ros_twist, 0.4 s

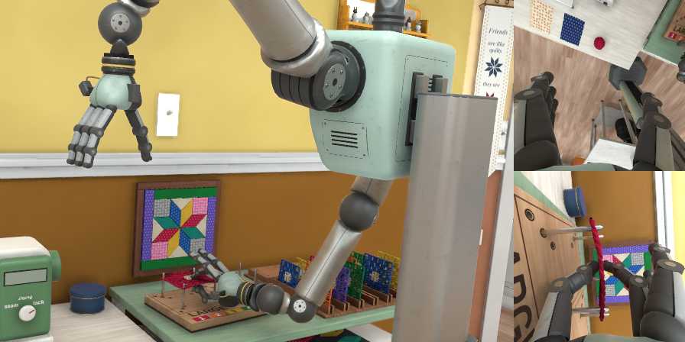R 564 -27 88, 99 15 -2, 3 -1 100, 1, tips 0 -9 144, 23 78 145, 0 10 146, -23 78 145. L 341 445 484, 0 0 -100, 0 -100 0, 126, tips 0 76 145, 23 -74 147, 0 -74 147, -23 -74 147. Base. Camera -561 1167 635, 61 -78 -14, -77 -63 8

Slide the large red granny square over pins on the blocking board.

right_twist: {linear: {x: 0.002, y: 0.000, z: -0.019}, angular: {x: 0.02, y: 0.13, z: 0.00}}
right_gripper: {position: 0.000}
right_thumb: {thumb_x: 0.000, thumb_y: 0.000, thumb_z: 0.000}
right_index: {index_x: 0.000, index_y: 0.000, index_z: 0.000}
right_middle: {middle_x: 0.000, middle_y: 0.000, middle_z: 0.000}
right_ring: {ring_x: 0.000, ring_y: 0.000, ring_z: 0.000}
left_twist: {linear: {x: 0.000, y: 0.000, z: 0.000}, angular: {x: 0.00, y: 0.00, z: 0.00}}
left_gripper: {position: 0.126}
left_thumb: {thumb_x: 0.000, thumb_y: 0.000, thumb_z: 0.000}
left_index: {index_x: 0.000, index_y: 0.000, index_z: 0.000}
left_middle: {middle_x: 0.000, middle_y: 0.000, middle_z: 0.000}
left_ring: {ring_x: 0.000, ring_y: 0.000, ring_z: 0.000}
cmd_vel: {linear: {x: 0.000, y: 0.000}, angular: {z: 0.000}}
